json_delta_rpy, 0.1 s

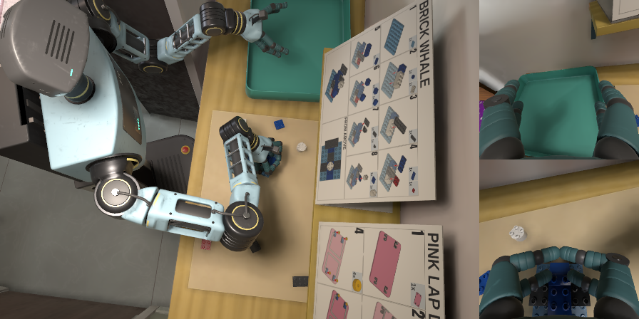R 483 -188 72, 53 -41 -74, -61 -79 0, 0, tips 19 -6 108, 19 7 109, -19 19 109, -19 -18 110. L 577 155 277, 88 -7 -47, -22 -93 -28, 112, tips 19 66 131, 19 -66 131, -19 -66 131, -19 66 131. Base. Camera 308 -390 1147, 5 22 -97, 96 -27 -1

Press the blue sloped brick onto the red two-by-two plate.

{}
